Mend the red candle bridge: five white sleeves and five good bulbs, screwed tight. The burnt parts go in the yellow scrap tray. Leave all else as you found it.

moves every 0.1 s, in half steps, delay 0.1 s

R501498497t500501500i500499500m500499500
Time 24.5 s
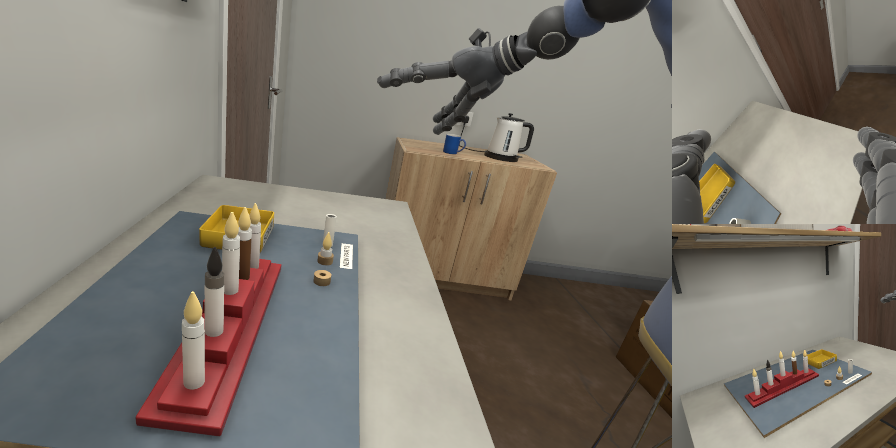C522 R545519462438554557578541546152t500408677i515590678m485590678e644413488

R498498489498502501500t500509500i500491500m500491500e501494490
R493498479496502500500t500512500i500488500m500488500e504478463
R483500462494506501500t500511499i500489499m500489499e490470450
R474502446489508502500t500508499i500490499m500490499e468482452
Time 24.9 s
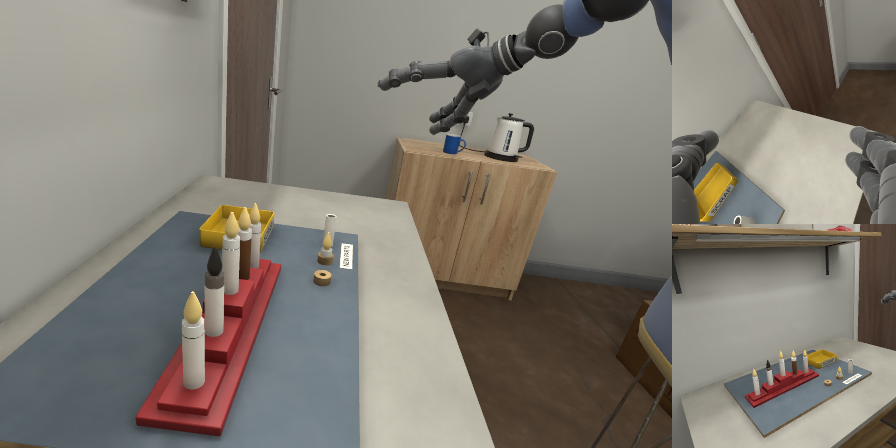C522 R542519458439555557579543543135t500420677i515578678m485578678e642408480

R462506430482512501500t500507500i500489500m500489500e452492453
R454506416476516502500t500506500i500488500m500488500e442498451
R448508401471520503500t500506500i500488500m500488500e435502447
R444506394470522504500t500507500i500488500m500488500e432506447
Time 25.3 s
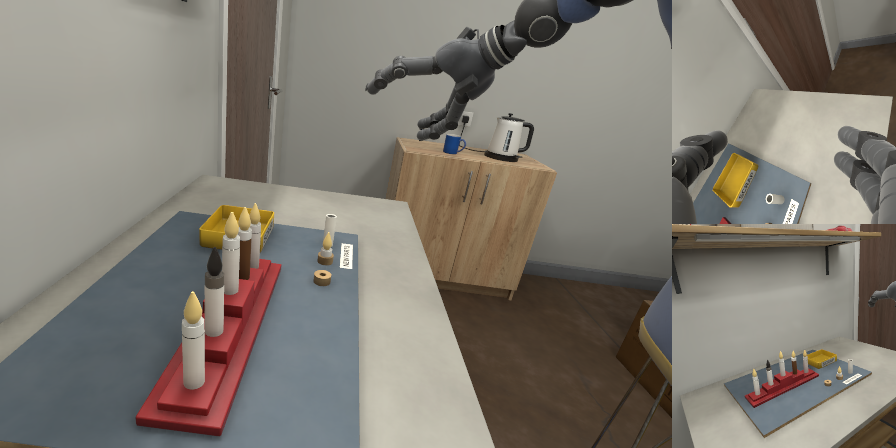C522 R532522440445564554583550525113t500428677i515564678m485564678e630406466

R442508391467522503500t500508500i500488500m500488500e453494430
R443508392463524503500t500508500i500488500m500488500e462494434
R443506392461526504500t500509500i500488500m500488500e453510458
R442506395459528505500t500509500i500488500m500488500e442526483
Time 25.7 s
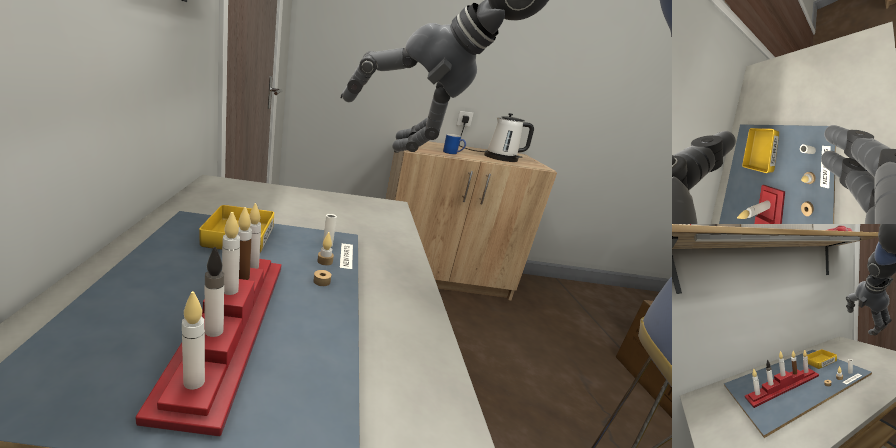C522 R519524416453576545583555494089t500438677i515550678m485550678e619406451

R441508398455528505500t500510500i500488500m500488500e439534498
R440508396452530505500t500510500i500488500m500488500e438538505
R441506393450532506500t500510500i500488500m500488500e436546509
R443508392451532507500t500512500i500488500m500488500e435550512
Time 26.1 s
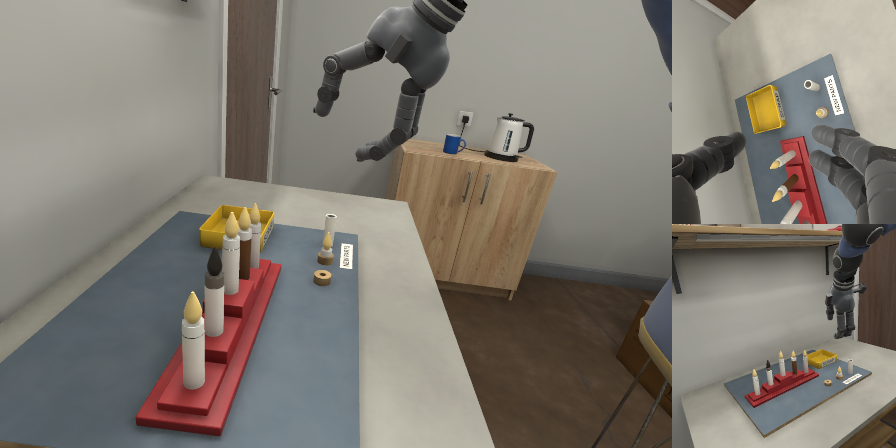C522 R507527395459586530577550461066t500448677i515538678m485538678e608411448

R444508394451532507500t500512500i500488500m500488500e436552514
R442508395453532506500t500512500i500495500m500495500e436556514
R443510397454532508500t500512500i500496500m500496500e437560511
R444510394454530508500t500512500i500498500m500498500e438560508
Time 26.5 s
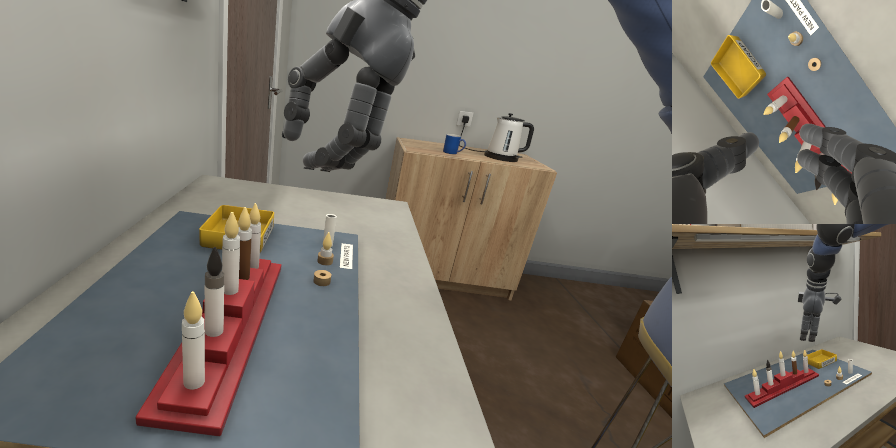C522 R493530369460591507558531424039t500465677i515526678m485526678e591425448

R446508397458528508500t500502499i500497499m500497499e439558503
R450508404462526506500t500508497i500491498m500491498e443556498
R457508417466522506500t500503500i500499500m500499500e451552496
R465506435473516506500t500509498i500496499m500496499e464542498
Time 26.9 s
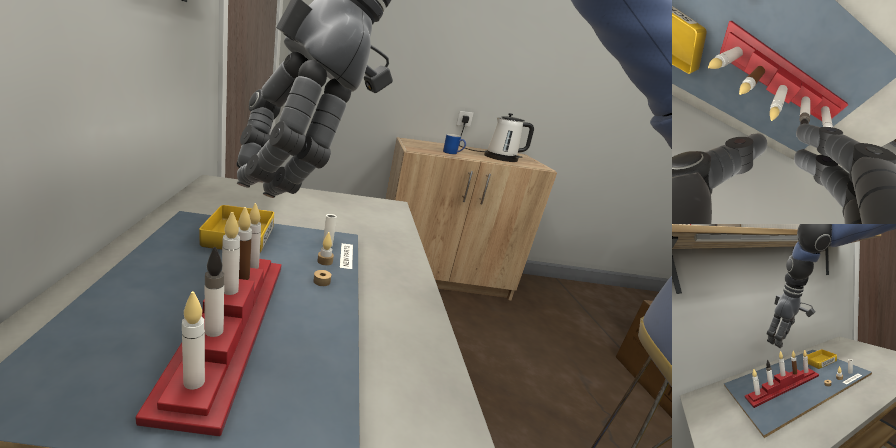C522 R481532347456589490540509409024t500473675i515520677m485520677e580436445

R475502452481512507500t500500501i500504501m500504501
R486500467489506504500t500500501
R492500482494504501500
R498498492497502502500
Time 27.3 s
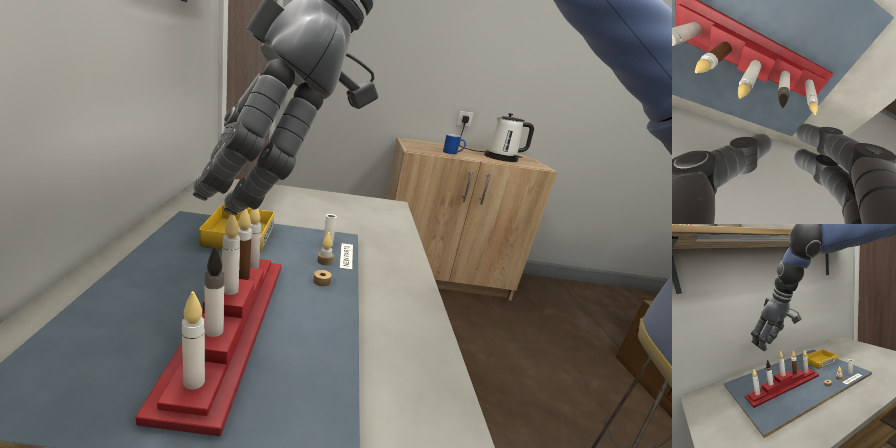C522 R477533340454587484533500406026t500474676i515523678m485523678e575440444

hold
hold
hold
hold
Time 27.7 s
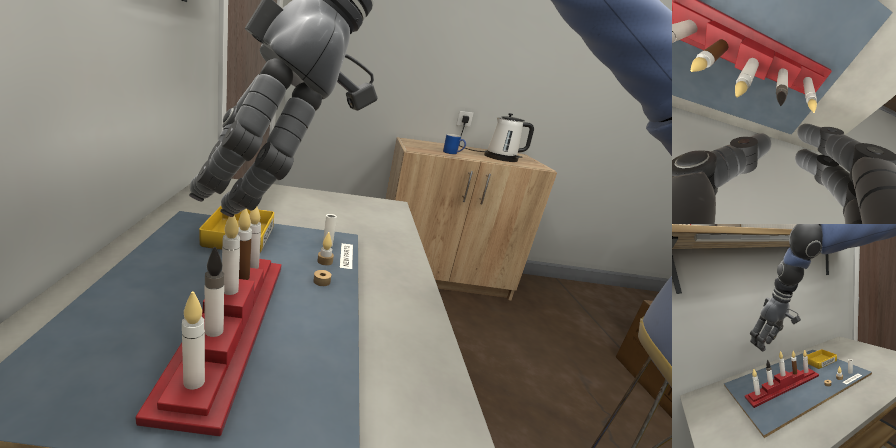C522 R477533340453587483533500406027t500475676i515524678m485524678e576440444

hold
R501498495
hold
R502496496
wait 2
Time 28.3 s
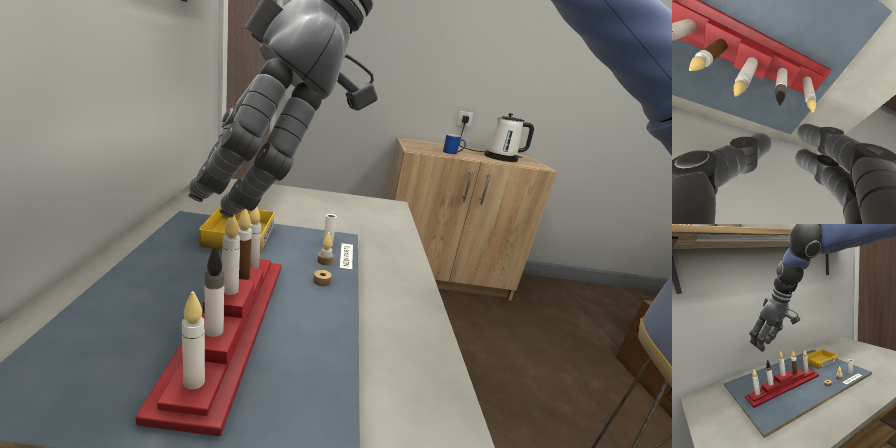C522 R477533339453587483533500406027t500475676i515524678m485524678e576440444

R502498499
R500498504 B500500502
R500498512500502500500 B500500504
R501498518 B500500507
R501498525500504500500 B500500510
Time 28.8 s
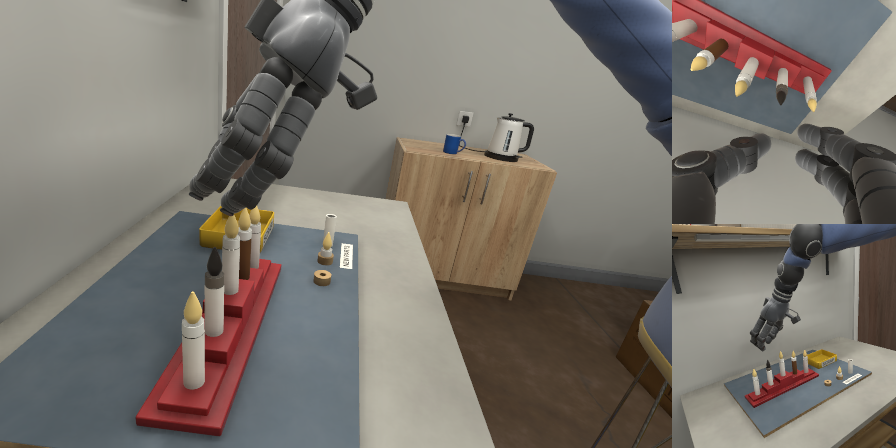C522 R477533340453587483533500406027t500475676i515524678m485524678e575440445

R499498535500506500500 B500500513
R499498542500506500500 B500500515
R499500547502506499500e510500529 B500500517
R499500551502508499500e512498530 B500500519
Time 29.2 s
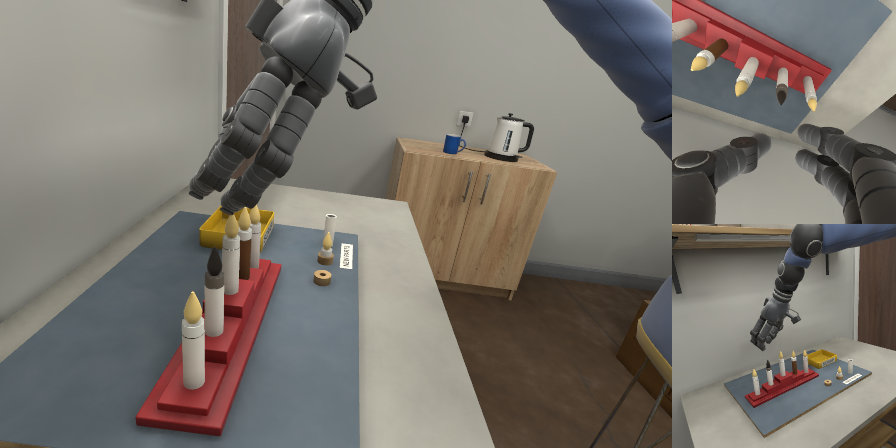C522 R477533340453586483534500406027t500475676i515524678m485524678e573440447

R500496556500510500500e511500535 B500500520
R499496558500508500500 B500500521
R498498561500508500500 B500500522
R498500561502510499500 B500500523
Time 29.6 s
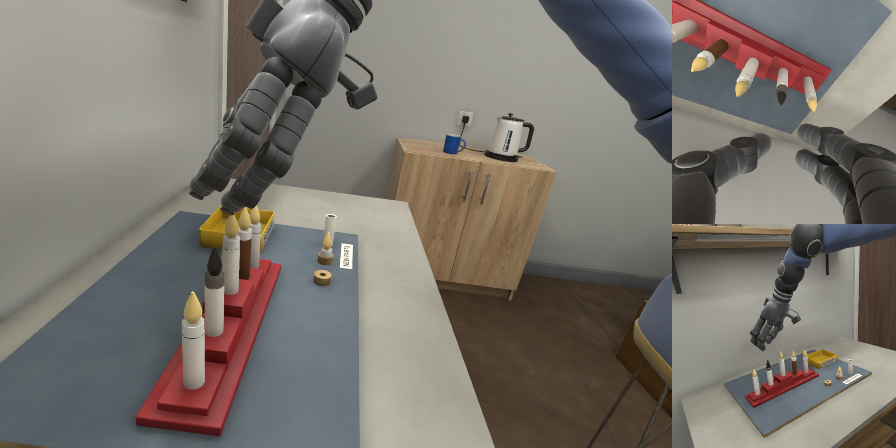C522 R477533340453587483534499406027t500475676i515524678m485524678e569441449

R498498561503510501500e515500538 B500500523
R499496558501508502500e516500539 B500500522
R501496557500508500500e512504541 B500500521
R499498554502508499500e509506536 B500500520
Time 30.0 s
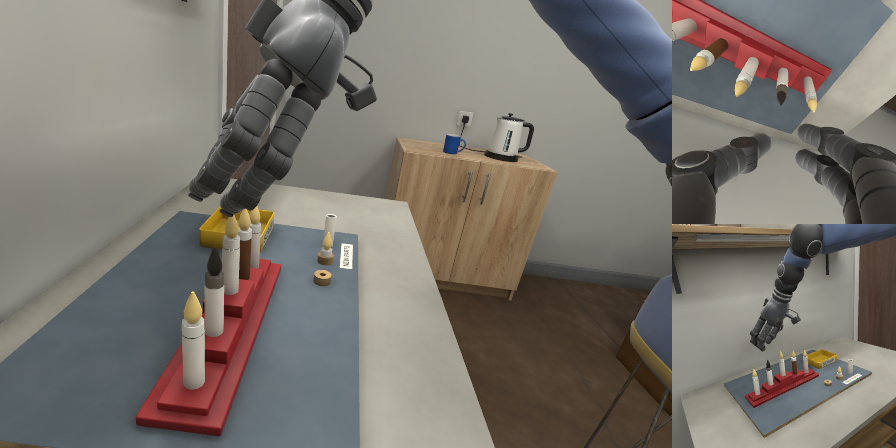C522 R477533339453586483534500406027t500475676i515524678m485524678e566440450

R498498549502508499500e507506533 B500500518
R499498542500506500500e506504531 B500500516
R500498537500506500500 B500500514
R502498531 B500500512
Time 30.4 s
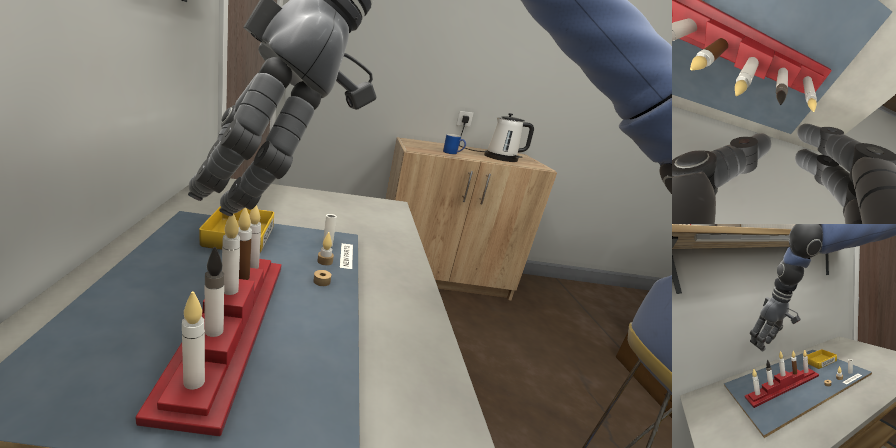C522 R477533339453587483534500406027t500475676i515524678m485524678e563440451

R501498522500504500500 B500500509
R502496515 B500500507
R501496506
hold
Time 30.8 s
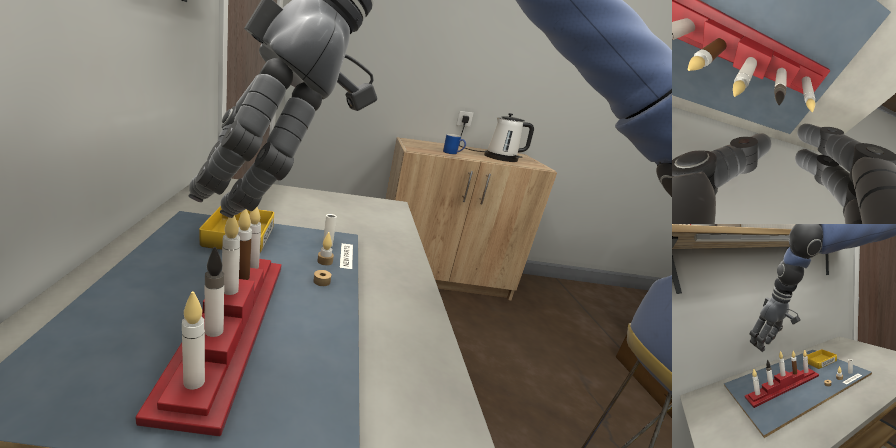C522 R477533339453587483534500406027t500475676i515524678m485524678e562441451

R502498499
hold
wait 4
R503496498e501512502
Re505518501
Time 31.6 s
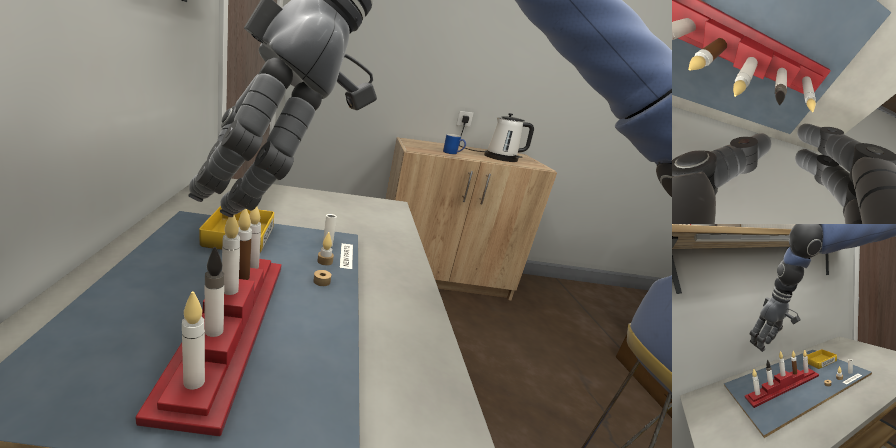C522 R477533339453587483534500406027t500475676i515524678m485524678e562441451

R502496499e507522500
Re508522498
Re508524498
Re508526498
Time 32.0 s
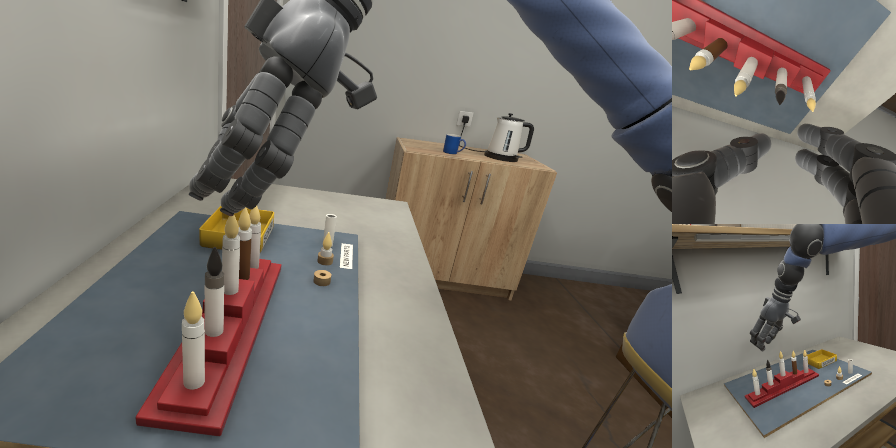C522 R477533339453587483534500406027t500475676i515524678m485524678e564444451

Re510526497
Re510528497
Re510528497
Re510528497
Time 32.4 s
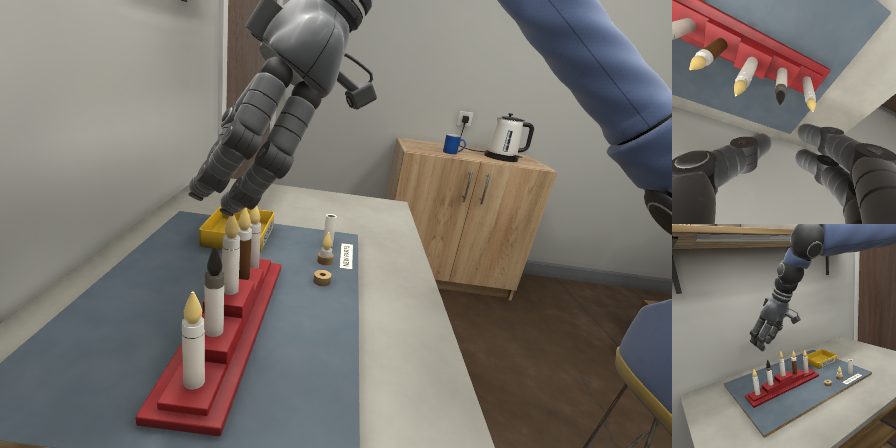C522 R477533339453587483534499406027t500475676i515524678m485524678e568451450

Re507526496
R502498496e505522497
Re505518497
hold
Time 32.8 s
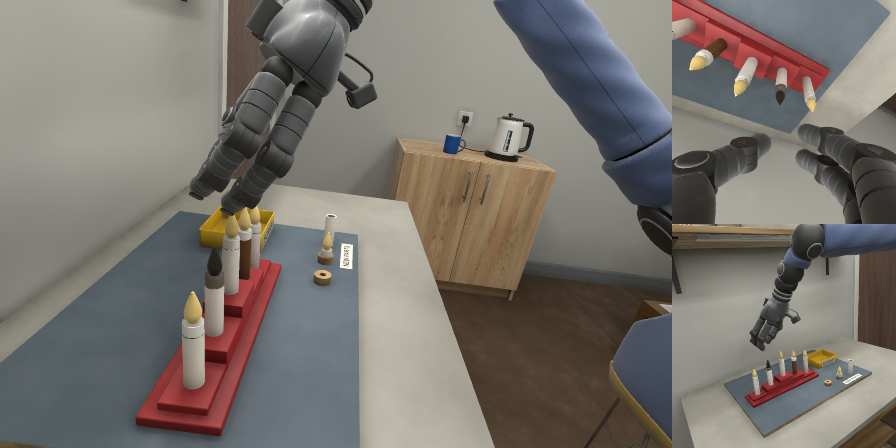C522 R477533339453587482534499406027t500475676i515524678m485524678e570455449

R503500498e500512500
hold
hold
hold
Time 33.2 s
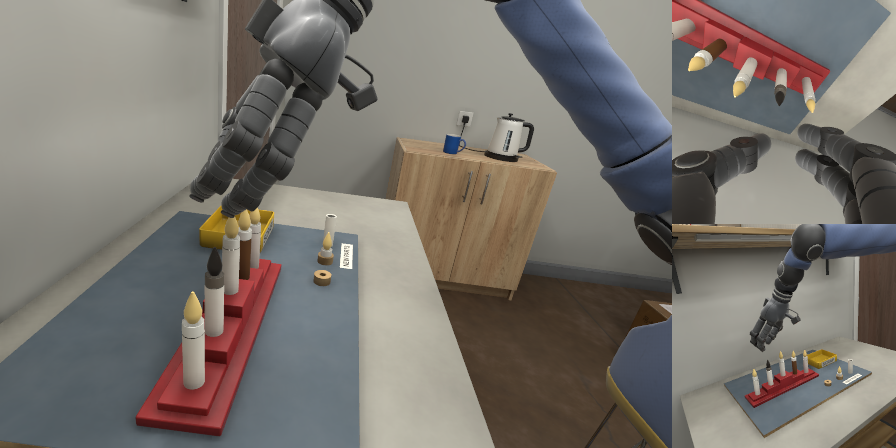C522 R477533339453587483534499406027t500475676i515524678m485524678e571456449

hold
R502500499502500499500
R498504501505500488500
R496512500509500476500
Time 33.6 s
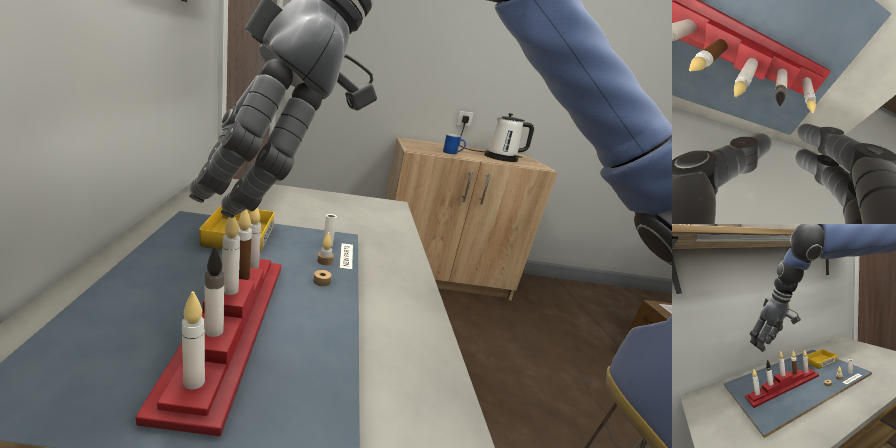C522 R477533340456589484534500406027t500475676i515524678m485524678e570456447

R491520501515502462500
R490526503519502452500e467502383
R492528502519502452500e482490360
R495522503516502459500e490490358
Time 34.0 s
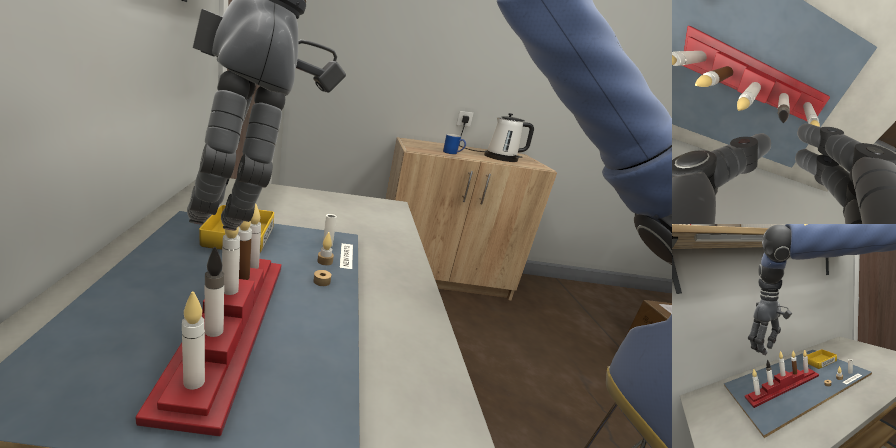C522 R475540341487599495533499406027t500475676i515524678m485524678e565455424

R498514501510502473500e494500397
R500518500506502487500e494504441
R501526502e498502473
R500532500e500500488
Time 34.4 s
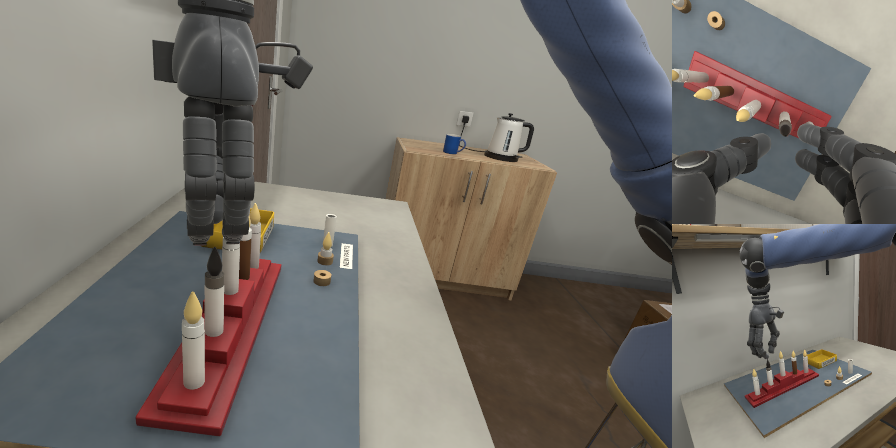C522 R475544342500600500532500405027t500475676i515524678m485524678e565454411

R503544498e496506500
R503554498t500504500i500496500m500496500e484516509
R502552499t500503499i500498499m500498499
R501542497t500510497i500493498m500493498
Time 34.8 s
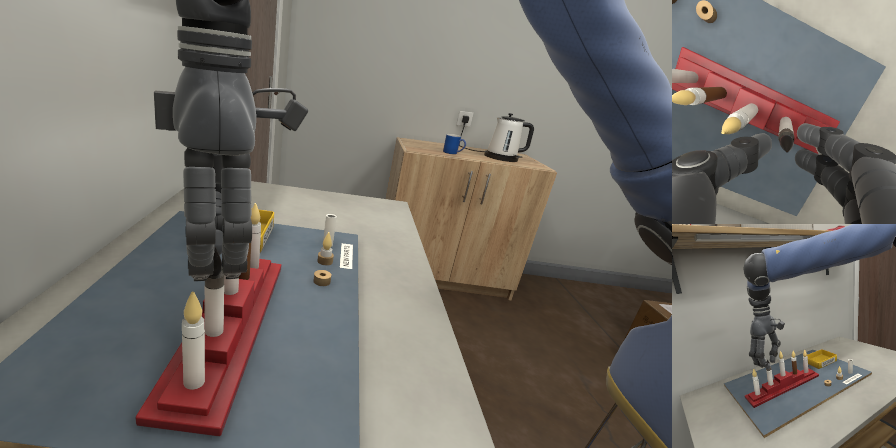C522 R475556341500600500532500405022t500477676i515522678m485522678e563456413

R503522498t500501500i500499500m500499500
Rt500506498i500495499m500495499
Rt500497501i500501501m500501501
Rt500502500i500499500m500499500
